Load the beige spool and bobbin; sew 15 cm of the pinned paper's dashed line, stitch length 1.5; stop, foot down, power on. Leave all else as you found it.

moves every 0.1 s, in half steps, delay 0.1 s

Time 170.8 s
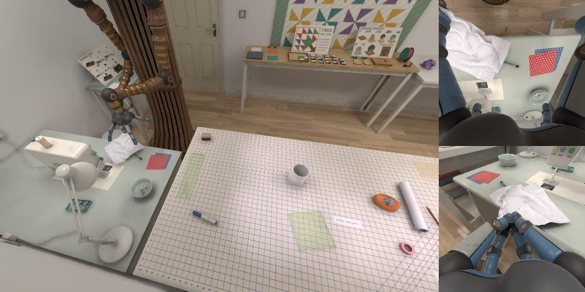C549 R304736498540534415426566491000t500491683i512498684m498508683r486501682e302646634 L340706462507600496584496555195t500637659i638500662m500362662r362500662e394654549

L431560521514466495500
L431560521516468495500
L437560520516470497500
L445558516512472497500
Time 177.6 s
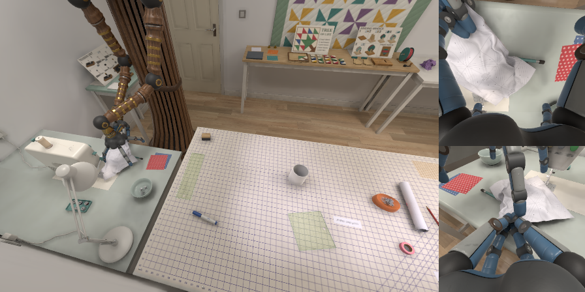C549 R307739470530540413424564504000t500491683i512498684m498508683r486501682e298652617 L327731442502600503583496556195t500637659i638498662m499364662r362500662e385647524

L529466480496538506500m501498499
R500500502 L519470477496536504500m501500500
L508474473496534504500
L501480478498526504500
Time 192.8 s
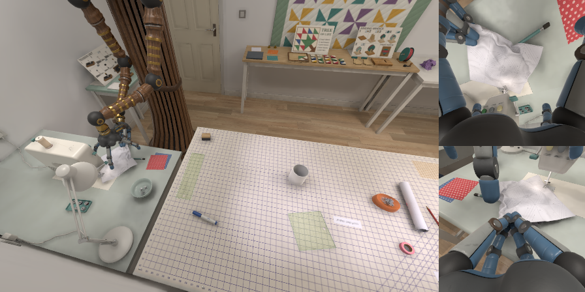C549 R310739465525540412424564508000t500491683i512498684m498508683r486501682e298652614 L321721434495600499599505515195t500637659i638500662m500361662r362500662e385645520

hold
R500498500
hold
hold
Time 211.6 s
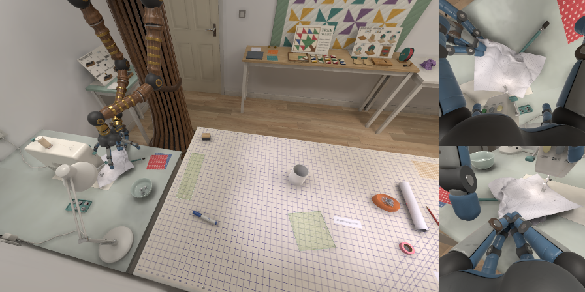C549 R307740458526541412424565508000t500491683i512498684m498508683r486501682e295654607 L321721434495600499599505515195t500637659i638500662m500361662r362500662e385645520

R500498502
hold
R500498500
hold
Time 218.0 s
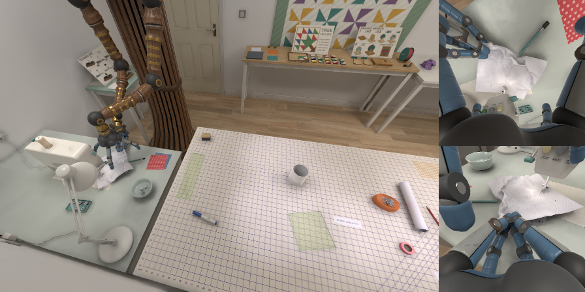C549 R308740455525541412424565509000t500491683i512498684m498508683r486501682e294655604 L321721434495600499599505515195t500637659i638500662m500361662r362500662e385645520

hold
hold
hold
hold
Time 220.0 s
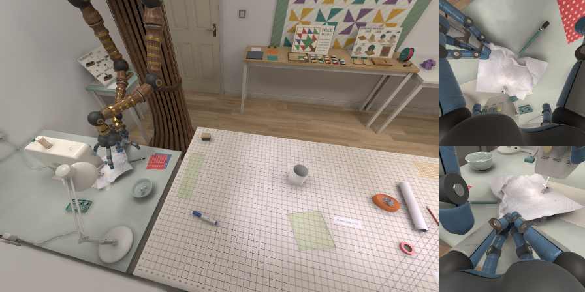C549 R308740454525541412424565509000t500491683i512498684m498508683r486501682e294655604 L321721434495600499599505515195t500637659i638500662m500361662r362500662e385645520

hold
hold
hold
R500498502
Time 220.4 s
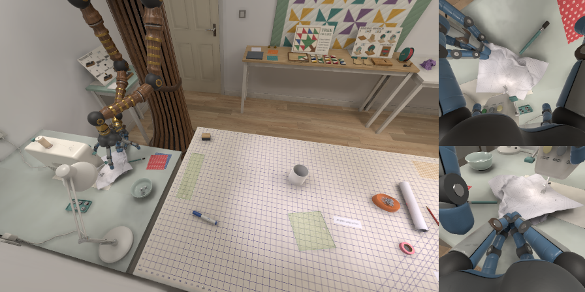C549 R308740454525541412424565509000t500491683i512498684m498508683r486501682e294655604 L321721434495600499599505515195t500637659i638500662m500361662r362500662e385645520

hold
R500500500
hold
hold
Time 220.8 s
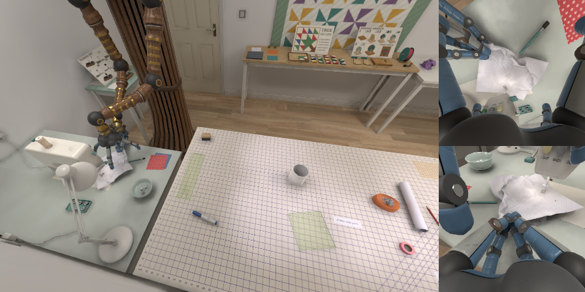C549 R308740454525541412424565509000t500491683i512498684m498508683r486501682e294655603 L321721434495600499599505515195t500637659i638500662m500361662r362500662e385645520

R500498502
hold
R500498500
hold
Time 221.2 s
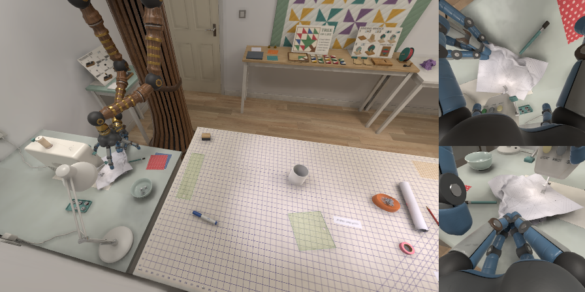C549 R308740454525541412424565509000t500491683i512498684m498508683r486501682e294655603 L321721434495600499599505515195t500637659i638500662m500361662r362500662e385645520

hold
hold
hold
hold
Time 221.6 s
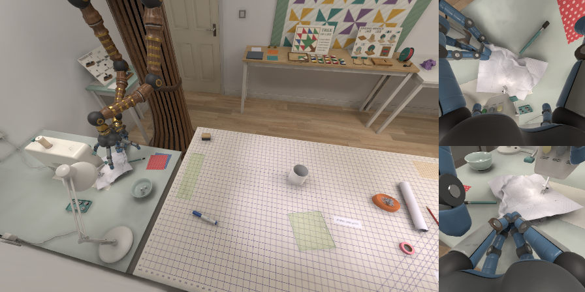C549 R308740453525541412424565509000t500491683i512498684m498508683r486501682e294655603 L321721434495600499599505515195t500637659i638500662m500361662r362500662e385645520

hold
hold
hold
hold
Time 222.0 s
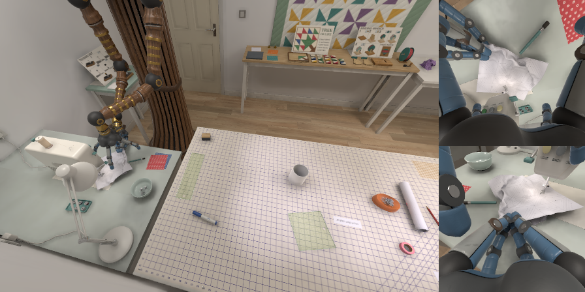C549 R308740453525541412424565509000t500491683i512498684m498508683r486501682e294655603 L321721434495600499599505515195t500637659i638500662m500361662r362500662e385645520

hold
R500500500
hold
hold
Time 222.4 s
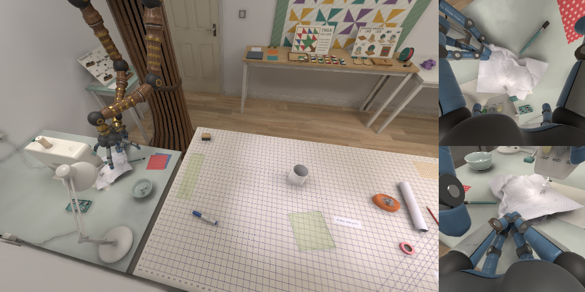C549 R308740453525541412424565509000t500491683i512498684m498508683r486501682e294655603 L321721434495600499599505515195t500637659i638500662m500361662r362500662e385645520

R502498500
hold
R500500500500502500500
R500500500
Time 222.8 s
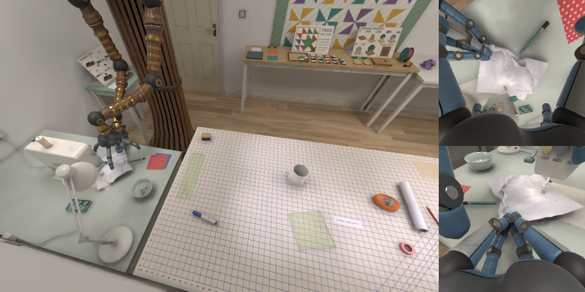C549 R308741453525541412424565509000t500491683i512498684m498508683r486501682e293655602 L321721434495600499599505515195t500637659i638500662m500361662r362500662e385645520

hold
hold
hold
hold
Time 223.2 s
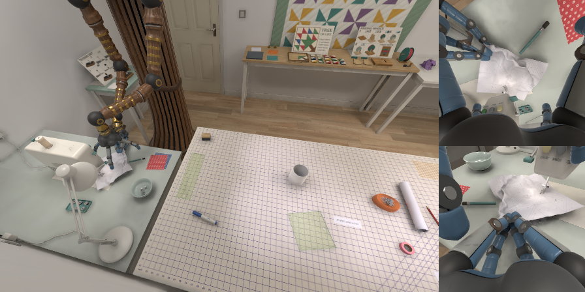C549 R308741453524541412424565509000t500491683i512498684m498508683r486501682e294655602 L321721434495600499599505515195t500637659i638500662m500361662r362500662e385645520

hold
hold
hold
R500498500
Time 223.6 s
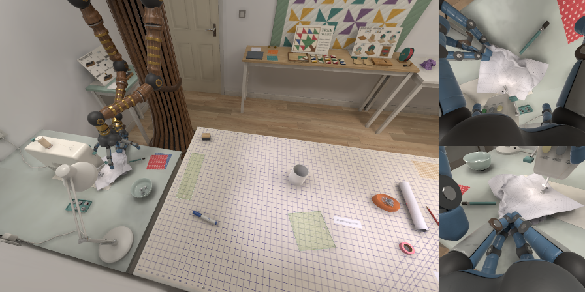C549 R308741453524541412424565509000t500491683i512498684m498508683r486501682e294655602 L321721434495600499599505515195t500637659i638500662m500361662r362500662e385645520

hold
R500500500
hold
R500500500
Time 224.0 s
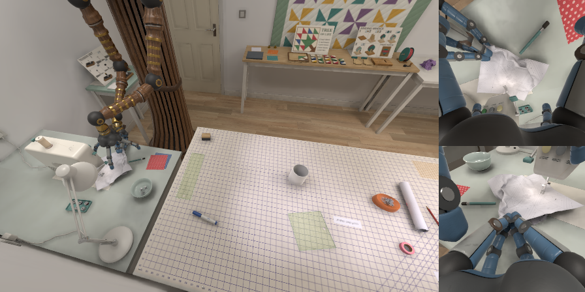C549 R308741452524541412424565509000t500491683i512498684m498508683r486501682e293655602 L321721434495600499599505515195t500637659i638500662m500361662r362500662e385645520

hold
R498498500
R498498500
hold
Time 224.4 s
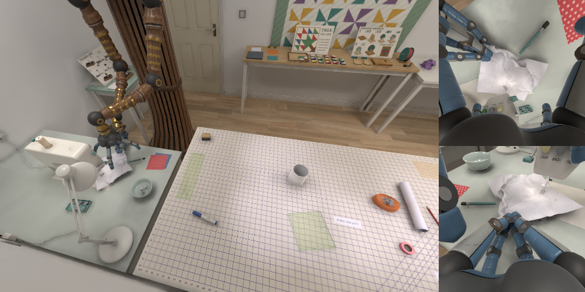C549 R307741452524541412424565509000t500491683i512498684m498508683r486501682e293655601 L321721434495600499599505515195t500637659i638500662m500361662r362500662e385645520

R500500500
hold
hold
hold
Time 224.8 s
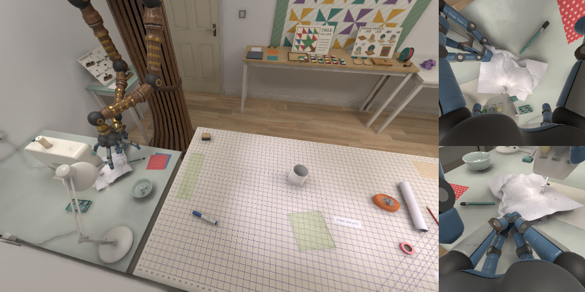C549 R307741452524541412424565509000t500491683i512498684m498508683r486501682e293655601 L321721434495600499599505515195t500637659i638500662m500361662r362500662e385645520

hold
hold
hold
hold
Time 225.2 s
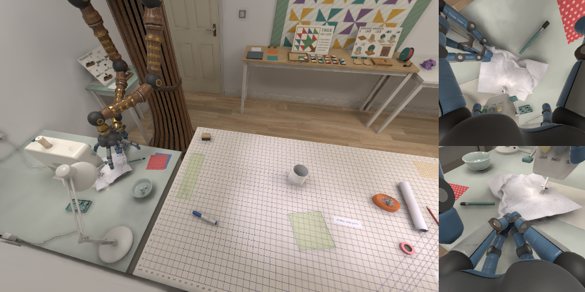C549 R307741452524541412424565509000t500491683i512498684m498508683r486501682e293655601 L321721434495600499599505515195t500637659i638500662m500361662r362500662e385645520

hold
R502498500
hold
R502500500
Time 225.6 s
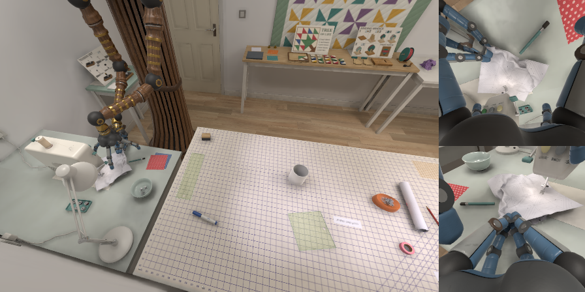C549 R307741451524541412424565509000t500491683i512498684m498508683r486501682e293655601 L321721434495600499599505515195t500637659i638500662m500361662r362500662e385645520

R502500500
R502498500
R504498500500502500500
hold
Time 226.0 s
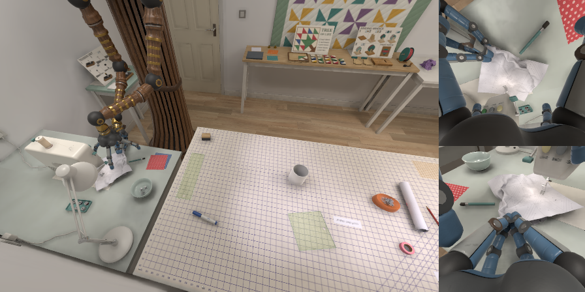C549 R307741451524541412424565509000t500491683i512498684m498508683r486501682e293655601 L321721434495600499599505515195t500637659i638500662m500361662r362500662e385645520

R504498500
hold
R504500500500502502500
hold
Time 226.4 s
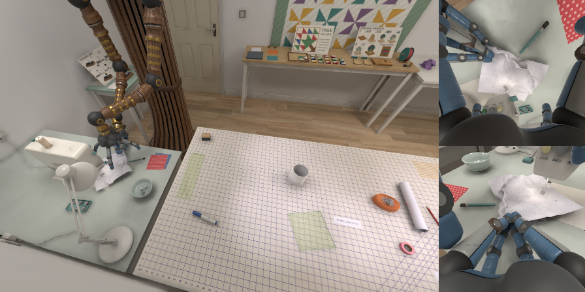C549 R308741451524540412425565510000t500491683i512498684m498508683r486501682e293655600 L321721434495600499599505515195t500637659i638501662m500361662r362500662e385645520

Li501498499
R500498502500500500500
hold
Li502498499
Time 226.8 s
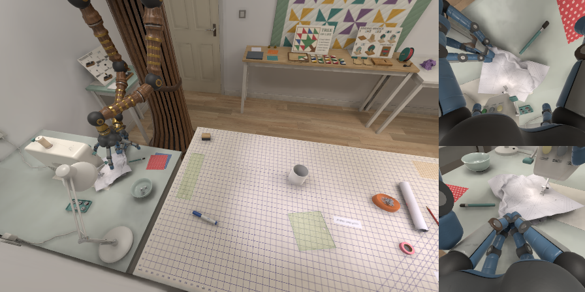C549 R308741451523540411424565510000t500491683i512498684m498508683r486501682e293655600 L321721434495600500599505514195t500637659i637501662m500361662r362500662e385645520

hold
hold
hold
hold
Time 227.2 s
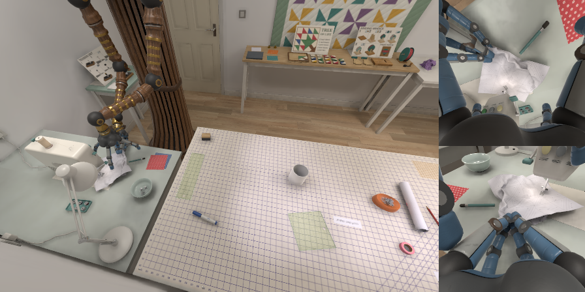C549 R308741451523540411424565509000t500491683i512498684m498508683r486501682e293655600 L321721434495600500599505514195t500637659i639500661m500361662r362500662e385645520

hold
hold
R502502500
R500502500
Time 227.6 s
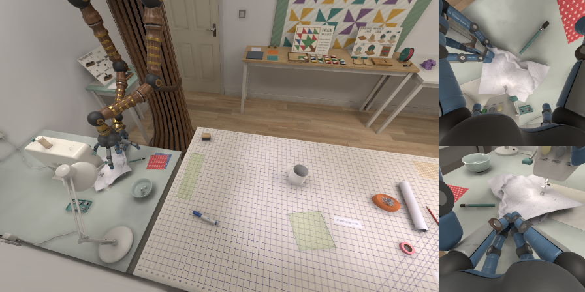C549 R308741451523540411424565509000t500491683i512498684m498508683r486501682e293655600 L321721434495600500599505515195t500637659i639500661m500361662r362500662e385645520

hold
hold
R498500500502498500500 Li499500500
hold
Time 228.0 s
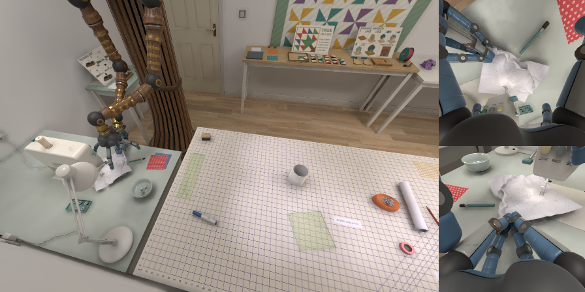C549 R308741451523540411424565509000t500491683i512498684m498508683r486501682e293655600 L321721434495600500599505515195t500637659i639499661m500361662r362500662e385645520

R500502502
R500502502
R498500500 Li501501499
hold
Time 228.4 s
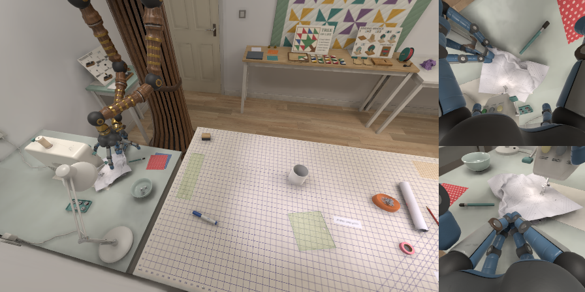C549 R307741450524540412424565509000t500491683i512498684m498508683r486501682e293655600 L321721434495600499599505515195t500637659i637499662m500361662r362500662e385645520

hold
hold
hold
hold
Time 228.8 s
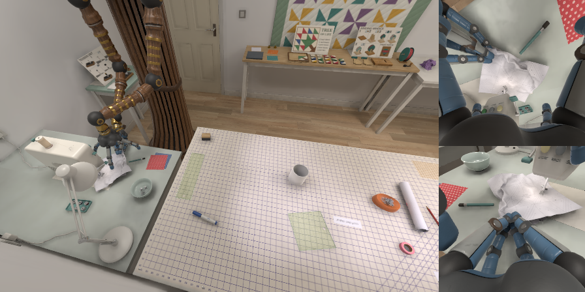C549 R307741450524541412424565509000t500491683i512498684m498508683r486501682e292655599 L321721434495600499599505515195t500637659i637500662m500361662r362500662e385645520

hold
hold
hold
hold
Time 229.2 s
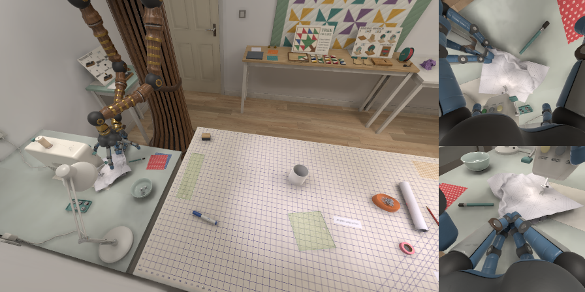C549 R307741450524541412424565509000t500491683i512498684m498508683r486501682e292655599 L321721434495600499599505515195t500637659i637500662m500361662r362500662e385645520

hold
R500498500
hold
hold
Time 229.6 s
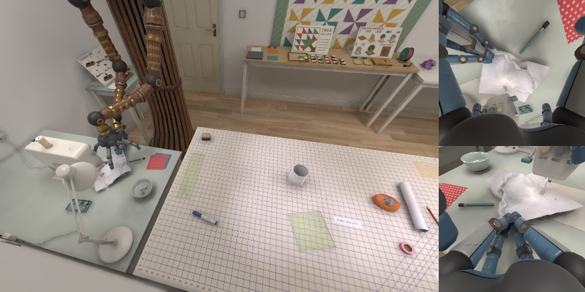C549 R307741450524541412424565509000t500491683i512498684m498508683r486501682e292655599 L321721434495600499599505515195t500637659i637500662m500361662r362500662e385645520

R500498500
hold
R500500500
R500500500
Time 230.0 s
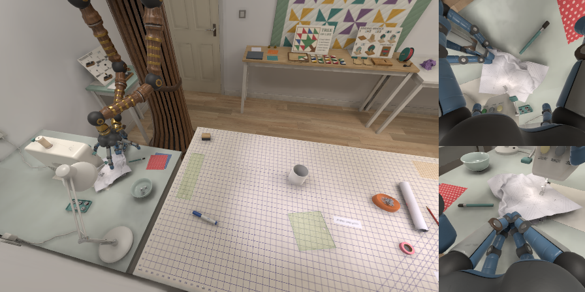C549 R307741450524541412424565509000t500491683i512498684m498508683r486501682e292655599 L321721434495600499599505515195t500637659i637500662m500361662r362500662e385645520

R500498498
R500498500
hold
hold
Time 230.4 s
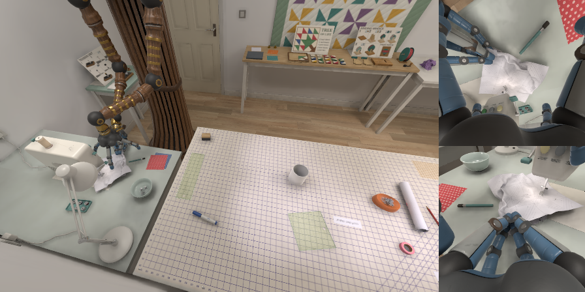C549 R307741449524541412424565509000t500491683i512498684m498508683r486501682e292655599 L321721434495600499599505515195t500637659i637500662m500361662r362500662e385645520

hold
hold
hold
hold
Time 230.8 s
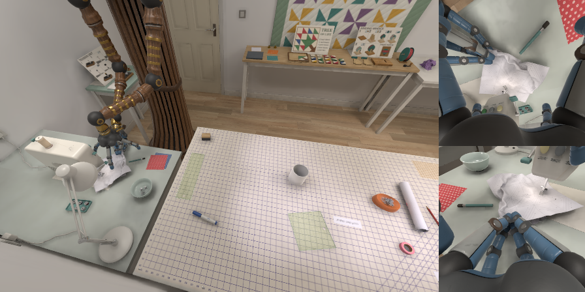C549 R307741449524541412424565509000t500491683i512498684m498508683r486501682e292655599 L321721434495600499599505515195t500637659i637500662m500361662r362500662e385645520

hold
hold
hold
R502498500
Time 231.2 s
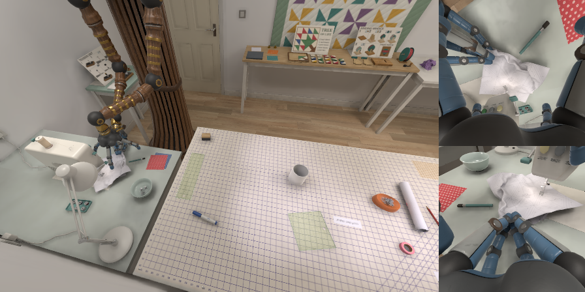C549 R307741449524541412424565509000t500491683i512498684m498508683r486501682e292655599 L321721434495600499599505515195t500637659i637500662m500361662r362500662e385645520

hold
R502500500
hold
R500498498
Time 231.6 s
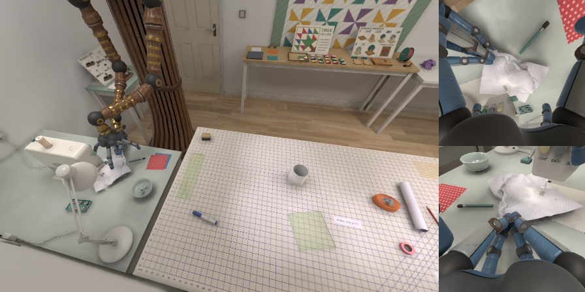C549 R307741449524541412424565509000t500491683i512498684m498508683r486501682e292655598 L321721434495600499599505515195t500637659i637500662m500361662r362500662e385645520

hold
R500500500
R502500500
hold
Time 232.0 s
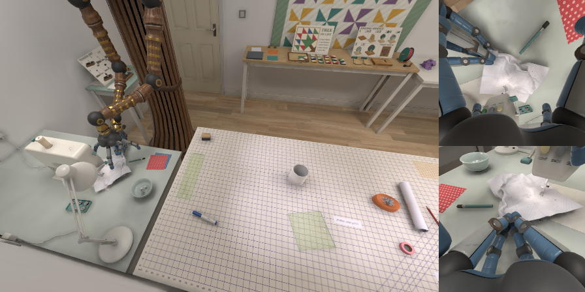C549 R307742448524541412424565509000t500491683i512498684m498508683r486501682e292655598 L321721434495600499599505515195t500637659i637500662m500361662r362500662e385645520

R500498500
hold
hold
hold
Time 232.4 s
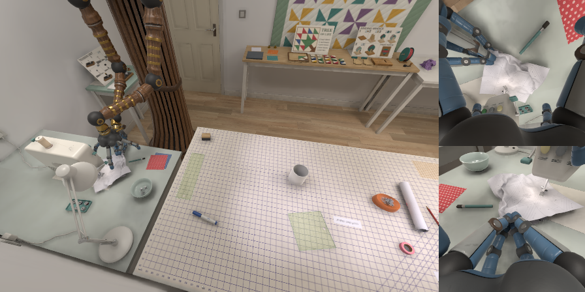C549 R307742448524541412424565509000t500491683i512498684m498508683r486501682e292655597 L321721434495600499599505515195t500637659i637500662m500361662r362500662e385645520

hold
hold
hold
hold
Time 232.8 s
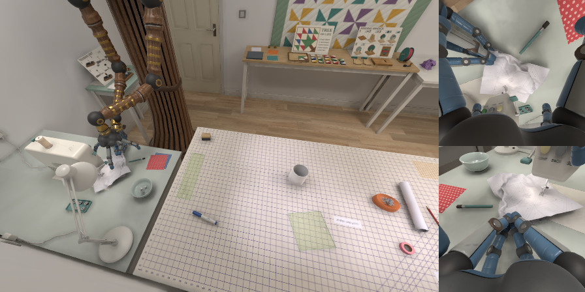C549 R307742448524541412424565509000t500491683i512498684m498508683r486501682e292655597 L321721434495600499599505515195t500637659i637500662m500361662r362500662e385645520

hold
R502498500
hold
R502500500500502500500
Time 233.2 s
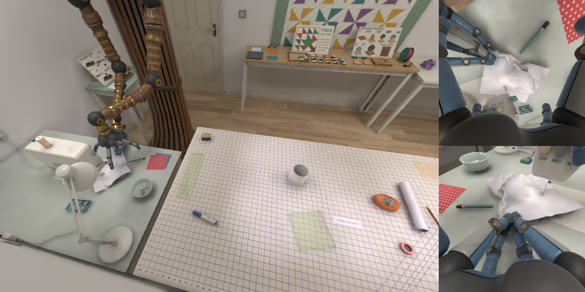C549 R307742448524541412424565509000t500491683i512498684m498508683r486501682e292655597 L321721434495600499599505515195t500637659i637500662m500361662r362500662e385645520

hold
R500498500
hold
R500498500
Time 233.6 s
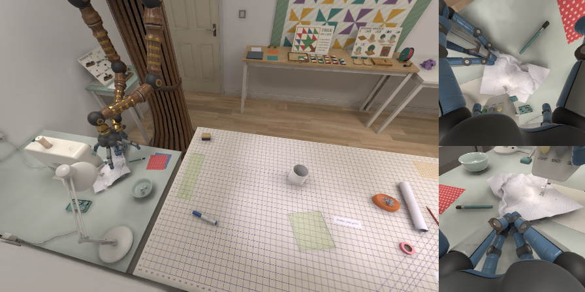C549 R307742448523541412425565510000t500491683i512498684m498508683r486501682e292655597 L321721434495600499599505515195t500637659i637500662m500361662r362500662e385645520

hold
R502500500
hold
R500498500
